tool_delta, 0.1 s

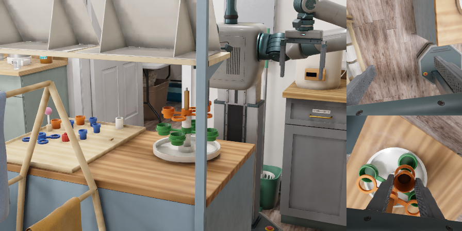R 117 407 1737, 0 100 0, -2 0 -100, 45. L 473 315 1762, 0 100 0, -91 0 42, 128. Base. Camera 618, 0 26 97, 100 0 0

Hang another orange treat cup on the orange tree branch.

R501502512501500500490 L500500500500500500500 B500500500
